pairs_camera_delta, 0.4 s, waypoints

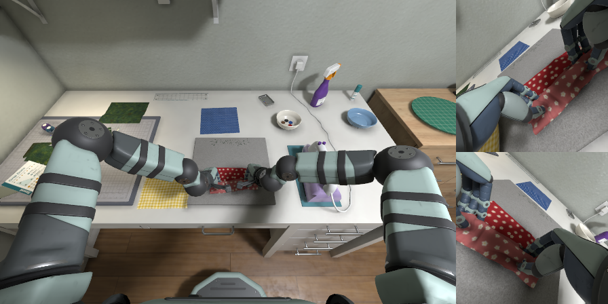R 77 111 752, -21 61 76, -1 -78 62, 14, tips 11 18 105, 18 45 106, 2 44 107, -11 39 103. L -41 123 746, 23 61 76, 1 78 -62, 6, tips 14 -25 105, 18 -51 108, 4 -36 104, -11 -38 102. Base. Head 0 52. Camera 815, 0 -61 -79

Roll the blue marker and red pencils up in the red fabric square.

R: position x=+0 y=+2 z=+0 rotation rx=+0.8 ry=+0.0 rz=+0.1 grip=-14 thumb thumb_x=+3 thumb_y=+20 thumb_z=-5 index index_x=-2 index_y=-12 index_z=-5 middle middle_x=+1 middle_y=-6 middle_z=-3 ring ring_x=+0 ring_y=+0 ring_z=+0 | L: position x=+0 y=+1 z=-1 rotation rx=+0.4 ry=+0.0 rz=+0.0 grip=-5 thumb thumb_x=-1 thumb_y=-10 thumb_z=-2 index index_x=-1 index_y=+14 index_z=-4 middle middle_x=+0 middle_y=-1 middle_z=+1 ring ring_x=+0 ring_y=+0 ring_z=+0 | base forward=+0 left=+0 turn_left=+0.0
